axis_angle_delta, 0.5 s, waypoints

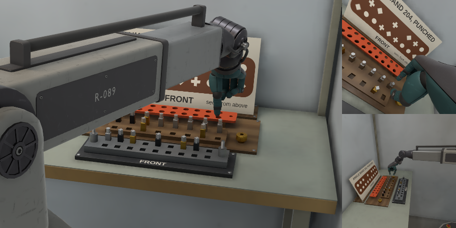R 822 83 84, 0 0 -100, 93 36 0, 8, tips 15 28 122, 15 67 123, 6 36 86, -9 32 78, -18 32 70. Base. Camera -280 -465 604, 78 48 -41, 53 -84 3

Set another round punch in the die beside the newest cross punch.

position: 1.6 0.1 -4.6; rotation: -0.40 0.73 0.56 0.3; gripper: 0.9; thumb: 0.0 0.0 0.0; index: 0.0 0.0 0.0; middle: 0.0 0.1 0.1; ring: 0.0 0.0 -0.1; little: 0.1 0.0 0.1
